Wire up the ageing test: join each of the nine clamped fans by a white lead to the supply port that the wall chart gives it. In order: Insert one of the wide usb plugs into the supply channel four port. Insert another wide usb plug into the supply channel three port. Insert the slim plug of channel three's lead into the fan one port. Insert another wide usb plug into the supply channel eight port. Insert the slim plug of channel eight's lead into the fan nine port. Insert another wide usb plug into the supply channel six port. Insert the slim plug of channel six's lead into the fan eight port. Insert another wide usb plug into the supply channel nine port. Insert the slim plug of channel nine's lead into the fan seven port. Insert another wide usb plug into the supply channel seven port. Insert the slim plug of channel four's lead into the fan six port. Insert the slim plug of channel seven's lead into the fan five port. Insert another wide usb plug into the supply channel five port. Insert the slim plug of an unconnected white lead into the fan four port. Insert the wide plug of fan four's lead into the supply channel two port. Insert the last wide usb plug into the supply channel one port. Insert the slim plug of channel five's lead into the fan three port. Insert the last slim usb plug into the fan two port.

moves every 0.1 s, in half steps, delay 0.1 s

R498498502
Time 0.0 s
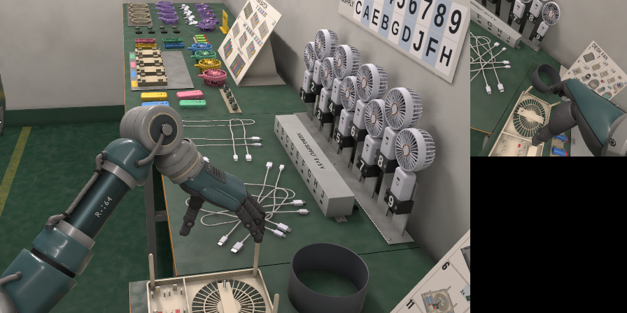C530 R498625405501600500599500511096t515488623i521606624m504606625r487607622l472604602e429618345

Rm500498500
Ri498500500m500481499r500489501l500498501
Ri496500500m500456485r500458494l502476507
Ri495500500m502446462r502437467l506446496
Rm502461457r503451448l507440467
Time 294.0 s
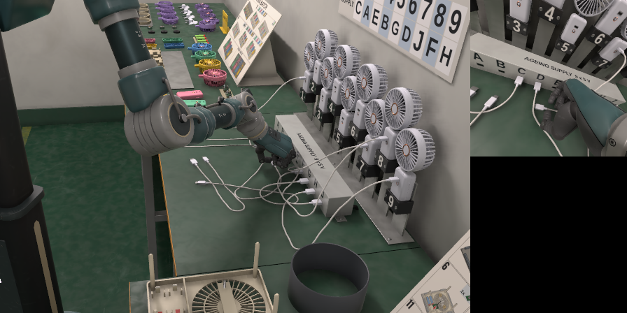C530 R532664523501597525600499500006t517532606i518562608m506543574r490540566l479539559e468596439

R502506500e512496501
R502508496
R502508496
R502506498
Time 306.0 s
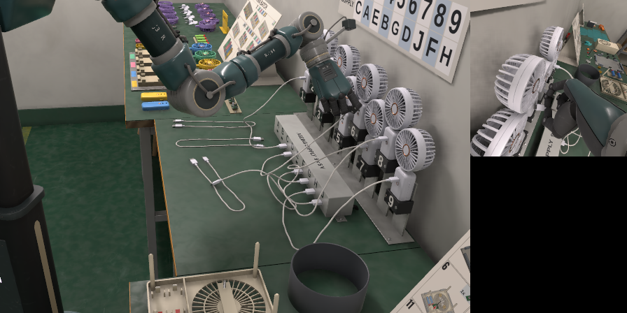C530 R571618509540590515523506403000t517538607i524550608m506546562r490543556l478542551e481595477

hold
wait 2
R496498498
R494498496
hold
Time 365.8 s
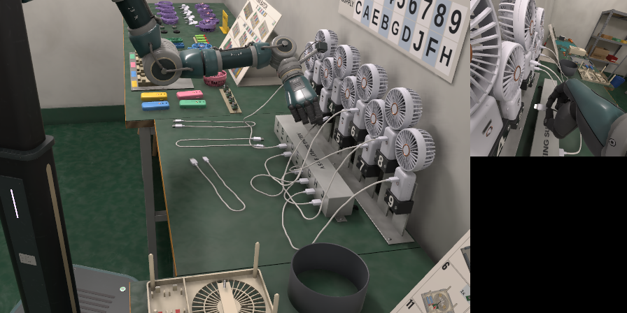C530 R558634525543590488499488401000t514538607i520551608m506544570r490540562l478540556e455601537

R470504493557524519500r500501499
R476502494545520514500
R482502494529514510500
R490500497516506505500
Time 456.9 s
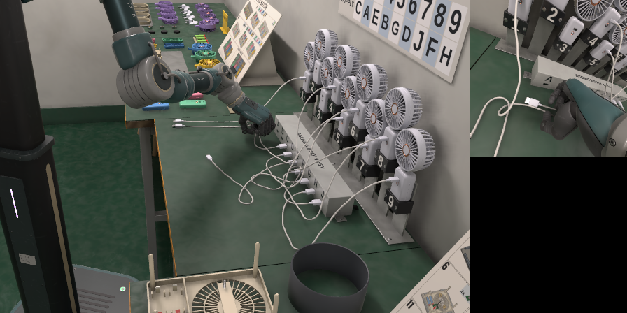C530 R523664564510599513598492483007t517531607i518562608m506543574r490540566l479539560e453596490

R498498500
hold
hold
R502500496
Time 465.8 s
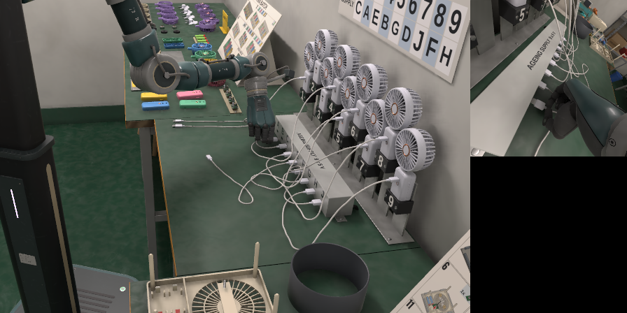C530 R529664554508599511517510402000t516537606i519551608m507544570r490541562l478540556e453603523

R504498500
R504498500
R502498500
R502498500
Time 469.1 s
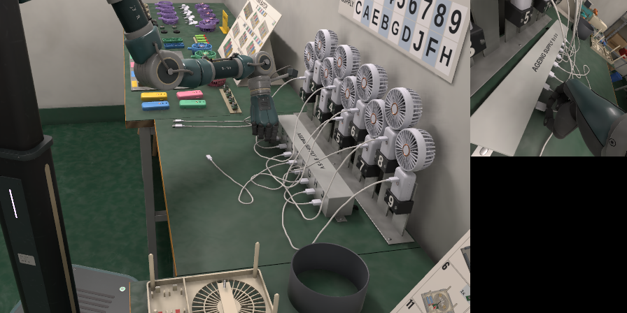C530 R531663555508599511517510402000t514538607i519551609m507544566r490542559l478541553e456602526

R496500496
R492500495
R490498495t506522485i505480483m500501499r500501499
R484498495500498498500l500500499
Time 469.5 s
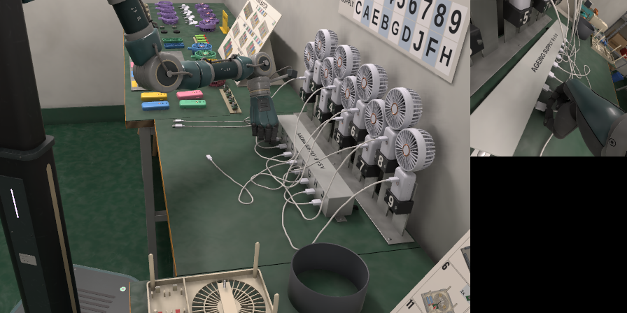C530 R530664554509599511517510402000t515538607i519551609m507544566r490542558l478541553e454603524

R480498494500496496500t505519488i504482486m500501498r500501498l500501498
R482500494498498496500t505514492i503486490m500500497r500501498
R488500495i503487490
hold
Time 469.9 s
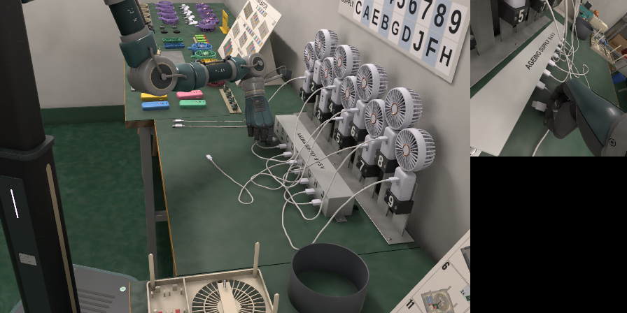C530 R527664553511599511518509402000t515538607i519551609m507545563r490543556l478542551e451604522

hold
R498498500
hold
hold
hold
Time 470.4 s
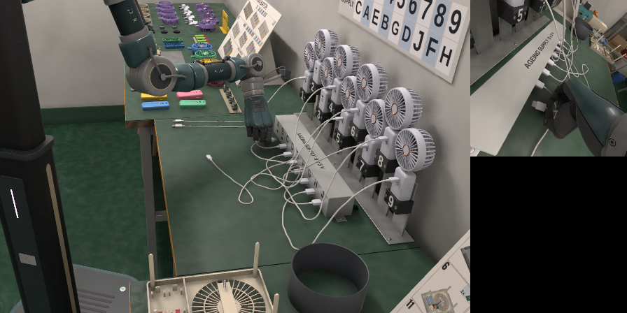C530 R527664553511599511518509402000t515538607i519551609m507545562r490543556l478542551e451604522

hold
R502498500502506500500
R506496502504514502500
R506496504504520504500
R506498502502518504500
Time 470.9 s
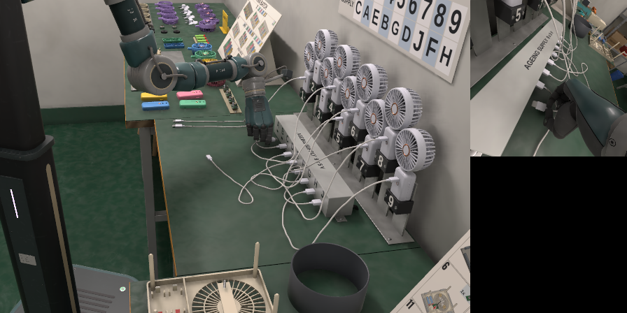C530 R528664553511599511515510402000t515538607i519551609m507545562r490543556l478542551e452604524

R506498502502510502500
R506496501
R504496498500502500500
R502498498
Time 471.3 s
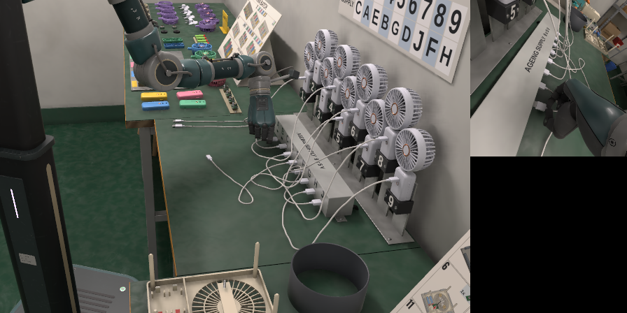C530 R529663554509599512505512401000t515538607i519551609m507545562r490543556l478542551e454603527

R502498500
R502498502
R502498500
R502498500
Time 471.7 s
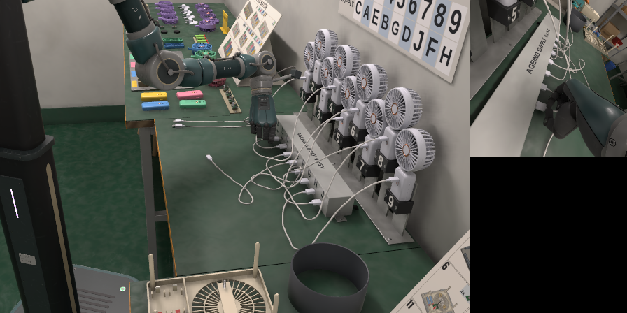C530 R530663554509599512504511401000t515538607i519551609m507545562r490543556l478542551e455602528

R504498500
R506498502t504515491i503486489
Rt505517489i504483487
Rt505520487i504481485
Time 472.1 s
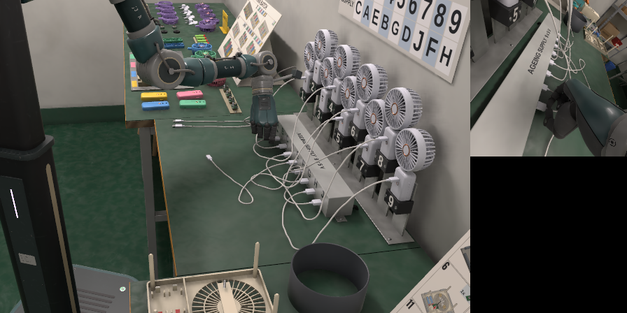C530 R531663555509599511504511401000t515538607i519551609m507545562r490543556l478542551e456602529

Rt506522485i505480483
Rt507524482i506478480
R506496501t507526480i506476478
R510496503
R514494503
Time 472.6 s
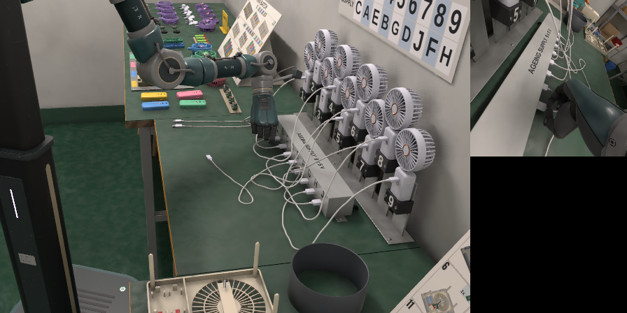C530 R531663555509599512504511401000t515538607i519551609m507545562r490543556l478542551e456602529

R518494506
R520494506
R522492506
R522492506
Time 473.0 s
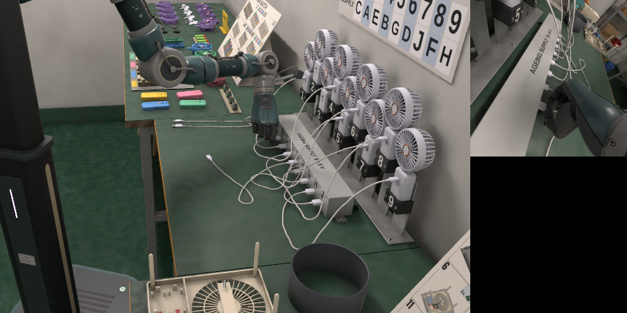C530 R532663555508599511504511401000t514539607i519552609m507545562r490543556l478542551e457601530

R524494506
R524494506
R519494508
R521494510
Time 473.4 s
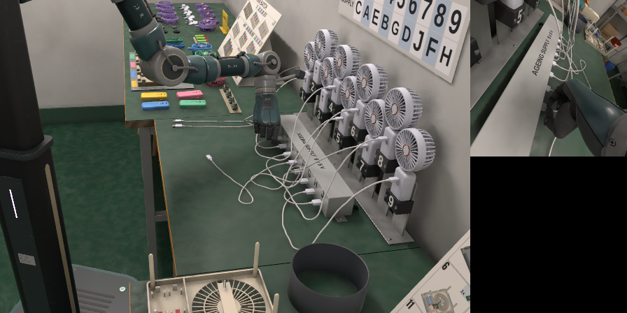C530 R533663555508599511504511401000t514539607i519552609m507545562r490543556l478542551e458600531

R521492510
R523492508
hold
hold
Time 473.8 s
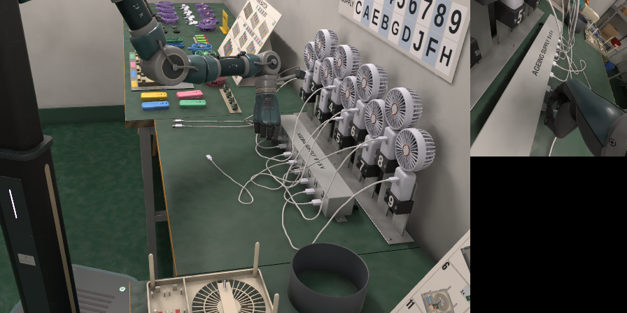C530 R533663555508599511504511401000t514539607i519552609m507545562r490543556l478542551e459600531

hold
R502500502500500500500t508525480i507475477
R500498502500498498500t507522482i506478480m500500502r500500501l500499501
R500494504t505509492i503492491m500499504r500498503l501498503
R500492504t503495498i499508497m499499509r500499505l501499505
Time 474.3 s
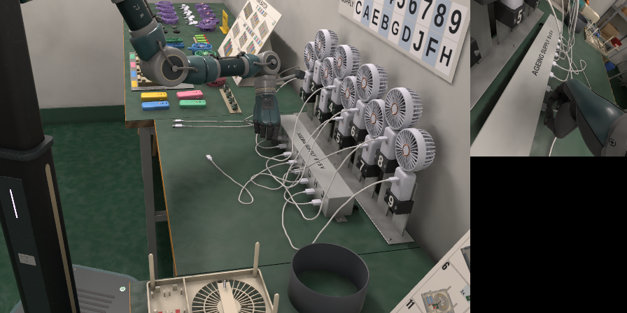C530 R533663555508599511504511401000t514539607i519552609m507545563r490543556l478542551e458601530

R502492504502500498500t503489501i498513499m499499509r500498507l501498506
Rt503487503i498513501
R500494500t503489503r500498503l501499503
R494486498t501497500i500502500m500500502r500500502l500500502
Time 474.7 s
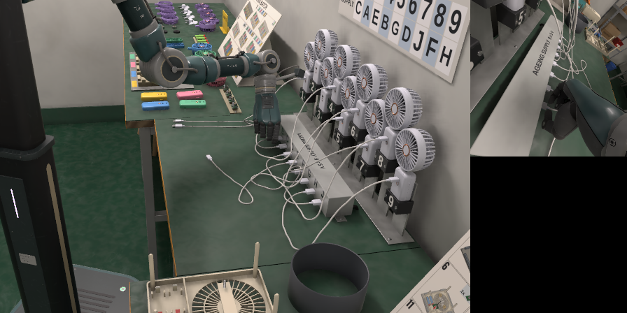C530 R533663556509599512505512401008t517530607i518564607m506543573r490541564l479539558e458601530

R484474499500496500500t500501499i500499500r500500502
R458462502500478500500t499502499
R431458506502458502500
R427468508512442505500t500501500
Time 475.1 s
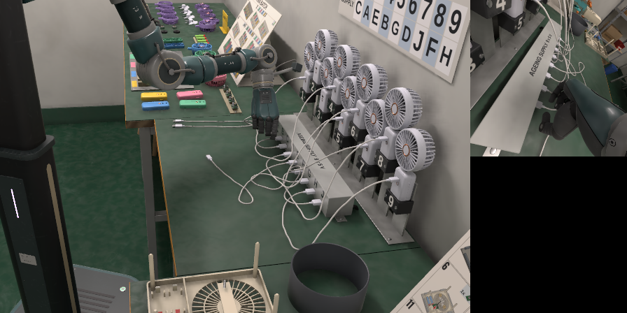C530 R530658556508599513511512401012t518528607i517566608m506543574r490540566l478539560e454603527

R439484511523436512500t500502500i500497500e459508416
R453496512529436518500t500502499i500497499e478498424
R461500515528436522500t501510495i502489495m500501498r500500498l501501498e491492437
R462502517522434524500t500502500i500499500m500501500r500500499l501500500e503488446
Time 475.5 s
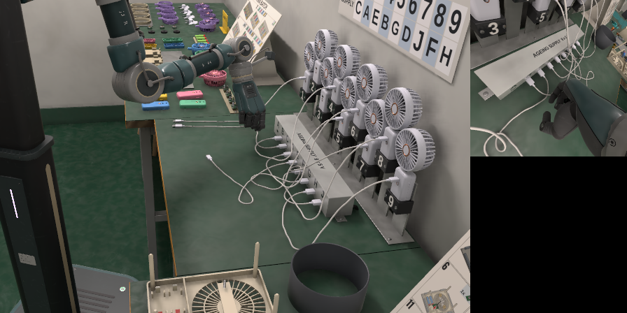C530 R516653559492596526551527418009t517529606i518564608m506543574r490540566l478539560e444605510

R460500519514430519500t501506498i501494498m500500499r500500499l500500499
R456500520507424515500t499497502i499503502m500500501r500500501l500500501
R454500522503422510500m500500501
R456500522501422506500
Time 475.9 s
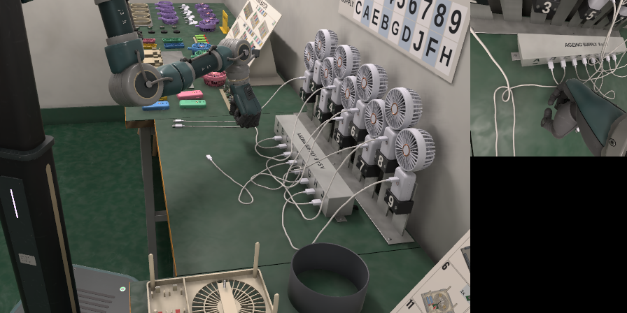C530 R506654563464590525579543457001t518535605i519559606m506543573r490540565l479539559e446602500

R454500524502420502500t500499501
R452500524500420500500
R450500524500420498500e538478473
R450500524502420498500e540476477
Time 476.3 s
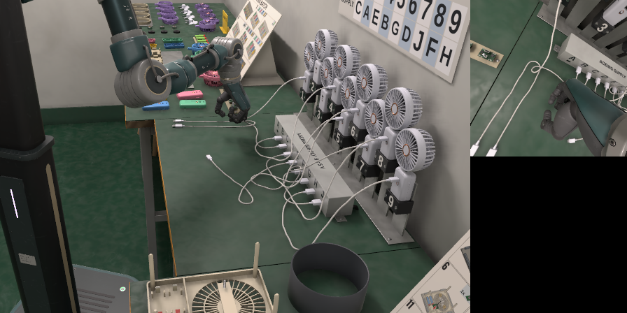C530 R496654567454589500589546508006t517532606i518562608m506544574r490540566l479539560e452598494

R450500524502420496500
R448500524504420496500
R448500522508418495500
R448500520513418493500
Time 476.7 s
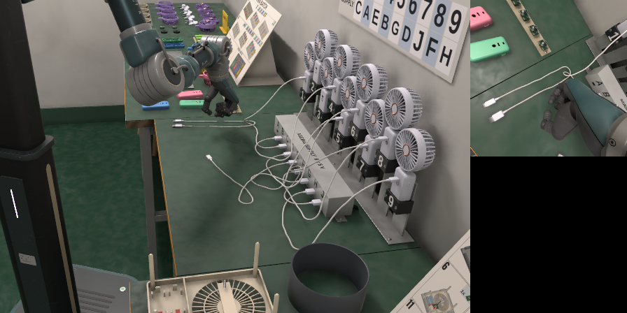C530 R486654572465590476570543557006t517532607i518562608m506544574r490540566l479539560e459594490

R448498518519420494500
R453498514531422493500
R457500510543426494500
R461514505546434498500
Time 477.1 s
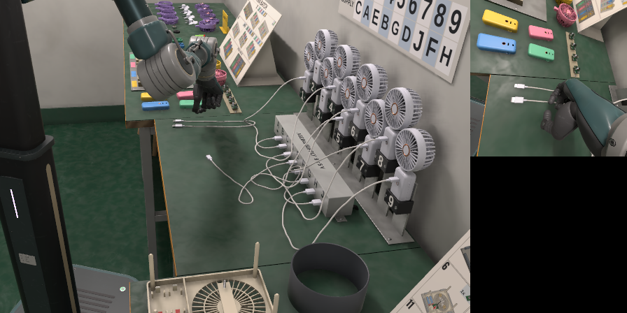C530 R476654576487596474525529592006t517532607i518562608m506544574r490540566l479539560e466587485

R470528503544446502500
R488538503528470502500
R500536502512490501500
R500522502
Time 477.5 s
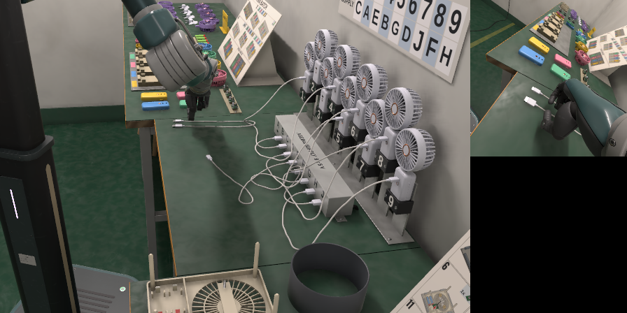C530 R471660577493600497487502599006t517532607i518562608m506544574r490540566l479539560e472580480

hold
hold
hold
hold
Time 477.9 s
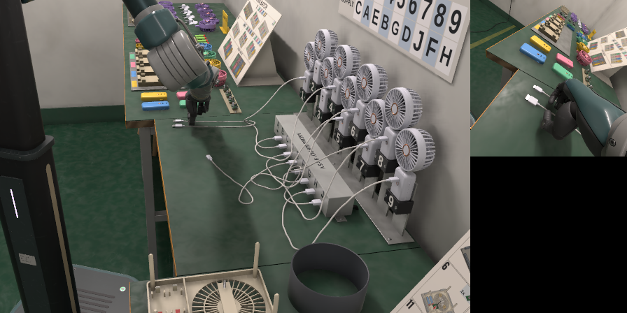C530 R471663578493600499486500599006t517532607i518562608m506544574r490540566l479539560e472580480

R494500499500504500500
R490502499500508500500
R486502499500510498500
R486502499500510498500
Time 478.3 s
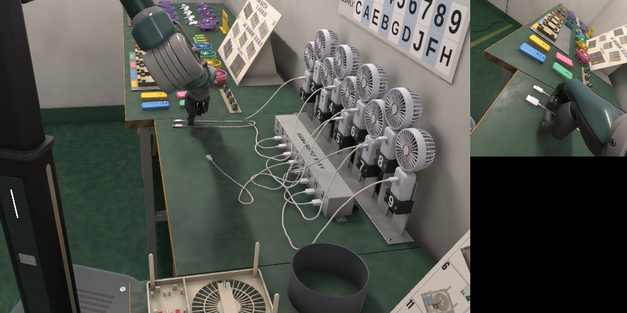C530 R470663577493600499490500600006t517532607i518562608m506544574r490540566l479539560e470581480

R488502499500510500500
R490502499500510500500
R488502499500510500500
R486502499500508500500
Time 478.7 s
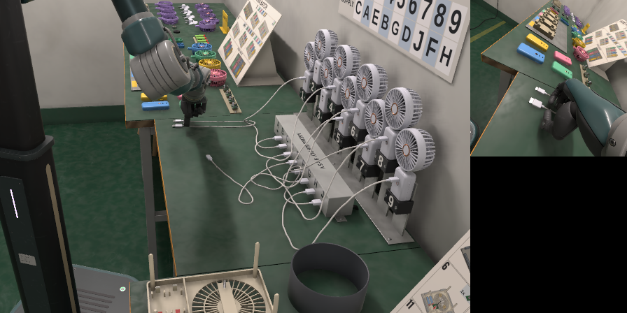C530 R468664577493600500498500600006t517532607i518562608m506544574r490540566l479539560e463584478

R486502499500508500500
R488502501500508500500
R494506501
R500508504500502500500
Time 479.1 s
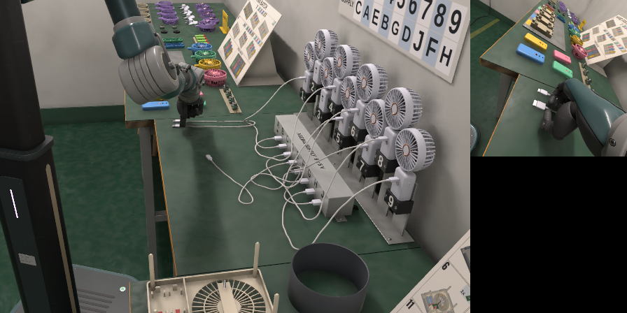C530 R465664577493600500503500600006t517532607i518562608m506544574r490540566l479539560e458587477

R503510506
R503508506
R503508506
R502508504
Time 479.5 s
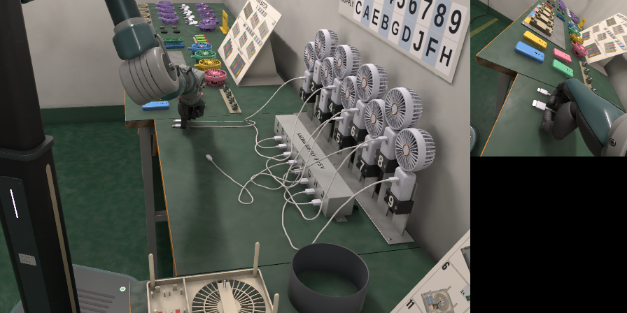C530 R466666578493600500504500600006t517532607i518562608m506544574r490540566l479539560e458588478

R502508504
R502506504
R502506504
R502506504
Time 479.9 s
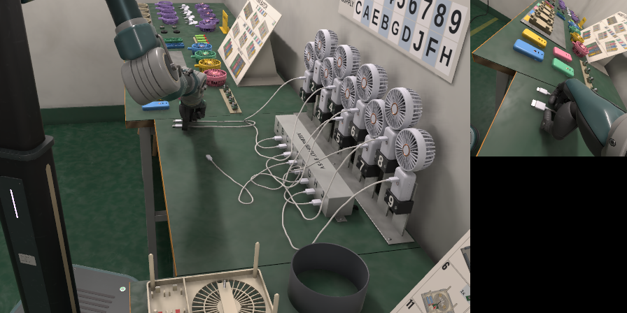C530 R467668579493600500504500600006t517532607i518562608m506544574r490540566l479539560e458588480

R502506504
R498498500
R496498498i500502501
hold
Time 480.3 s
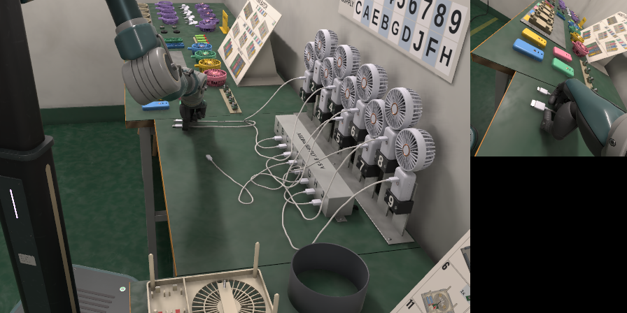C530 R467668579493600500504500600006t517532606i518562607m506544574r490540566l479539560e459589480

hold
hold
hold
R498502500
Rt500503500i500497500
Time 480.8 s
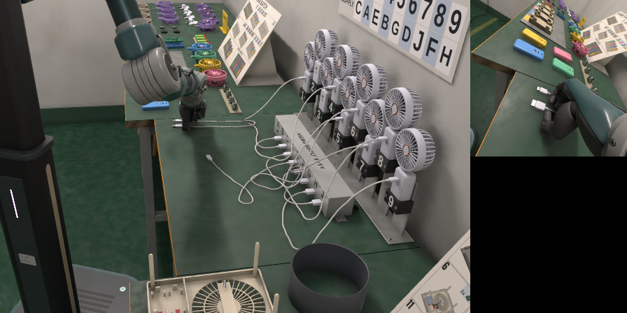C530 R467668579493600500504500600006t517532606i518563608m506544574r490540566l479539560e458589480

R498504500t500505500i500495500
hold
Ri500495500
Ri500495500
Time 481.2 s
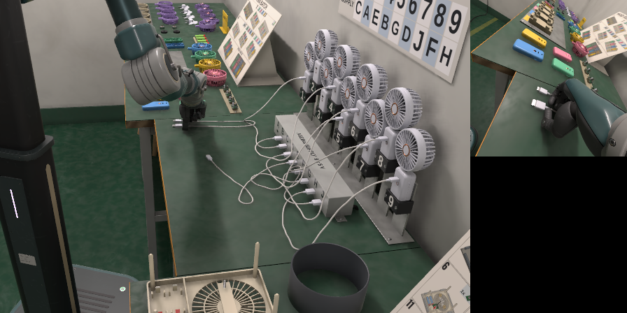C530 R467668579493600501504500600000t517536606i518559608m506543574r490540566l479539560e458589480

hold
Rt500502500i500496500
Ri500496500
Rt500502500i500496500
